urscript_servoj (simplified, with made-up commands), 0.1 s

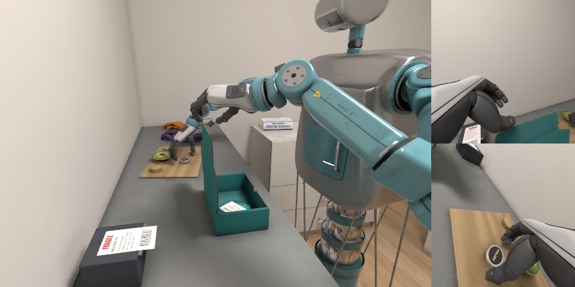R joints 62 72 -71 92 77 -39 3, 521 -408 42, 0 0 -100, 95 31 0, 68, tips 15 5 125, 21 88 125, 4 88 125. L joints 65 45 -46 125 49 -55 75, 507 59 314, 19 -72 -67, -94 8 -34, 31, tips 15 -24 124, 21 -70 125, 4 -70 125. Torso joints 321. Base. Camera 645 626 443, -24 -92 -32, -96 26 -3
right: servoj([1.0817, 1.2554, -1.2437, 1.6093, 1.3439, -0.6863, 0.0540])
right: rq_move(74)
right: set_thumb([0.015, 0.005, 0.125])
right: set_index([0.021, 0.088, 0.125])
right: set_middle([0.004, 0.088, 0.125])
left: servoj([1.1337, 0.7834, -0.7978, 2.1864, 0.8557, -0.9650, 1.3112])
left: rq_move(172)
left: set_thumb([0.015, -0.024, 0.124])
left: set_index([0.021, -0.070, 0.125])
left: set_middle([0.004, -0.070, 0.125])
set_torso([0.321])
set_base([0.000, 0.000, 0.0000])

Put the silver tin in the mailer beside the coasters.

right: servoj([1.0507, 1.2364, -1.2525, 1.5839, 1.3277, -0.6446, 0.0524])
right: set_thumb([0.015, 0.005, 0.124])
right: set_index([0.021, 0.089, 0.125])
left: rq_move(171)
left: set_index([0.021, -0.071, 0.125])
set_base([0.000, 0.000, -0.0001])
